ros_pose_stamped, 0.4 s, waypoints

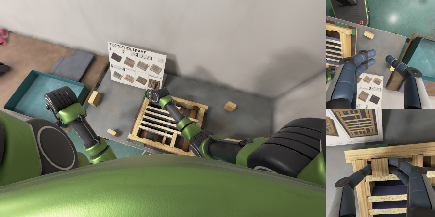R 526 57 874, 32 -10 -94, -29 -96 0, 36, tips 0 -26 145, 12 27 147, -12 27 146. L 304 419 1114, 0 0 -100, 15 99 0, 22, tips 0 21 146, 12 -18 146, -12 -19 147. Base. Head 0 69. Camera 88 1 1778, 36 0 -93, 0 -100 0
right_pose: {position: {x: 0.5263, y: 0.0572, z: 0.8743}, orientation: {x: 0.975, y: -0.145, z: 0.169, w: 0.026}}
right_gripper: {position: 0.0364}
right_thumb: {thumb_x: 0.0000, thumb_y: -0.0264, thumb_z: 0.1447}
right_index: {index_x: 0.0115, index_y: 0.0272, index_z: 0.1466}
right_middle: {middle_x: -0.0115, middle_y: 0.0271, middle_z: 0.1460}
left_pose: {position: {x: 0.3041, y: 0.4191, z: 1.1137}, orientation: {x: -0.076, y: -0.997, z: 0.001, w: 0.001}}
left_gripper: {position: 0.0220}
left_thumb: {thumb_x: 0.0000, thumb_y: 0.0206, thumb_z: 0.1458}
left_index: {index_x: 0.0115, index_y: -0.0182, index_z: 0.1462}
left_middle: {middle_x: -0.0115, middle_y: -0.0188, middle_z: 0.1470}
base: {forward: 0.0000, left: 0.0000, turn_left: 0.000}
head: {pan: -0.002, tilt: 1.201}

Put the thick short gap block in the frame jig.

right_pose: {position: {x: 0.5246, y: 0.0495, z: 0.8989}, orientation: {x: 0.975, y: -0.145, z: 0.169, w: 0.026}}
right_gripper: {position: 0.0417}
right_thumb: {thumb_x: 0.0000, thumb_y: -0.0308, thumb_z: 0.1452}
right_index: {index_x: 0.0115, index_y: 0.0268, index_z: 0.1465}
right_middle: {middle_x: -0.0115, middle_y: 0.0268, middle_z: 0.1459}
left_pose: {position: {x: 0.3043, y: 0.4191, z: 1.1137}, orientation: {x: -0.079, y: -0.997, z: 0.002, w: -0.002}}
left_gripper: {position: 0.0217}
left_thumb: {thumb_x: 0.0000, thumb_y: 0.0205, thumb_z: 0.1458}
left_index: {index_x: 0.0115, index_y: -0.0184, index_z: 0.1461}
left_middle: {middle_x: -0.0115, middle_y: -0.0187, middle_z: 0.1470}
base: {forward: -0.0003, left: 0.0002, turn_left: 0.000}
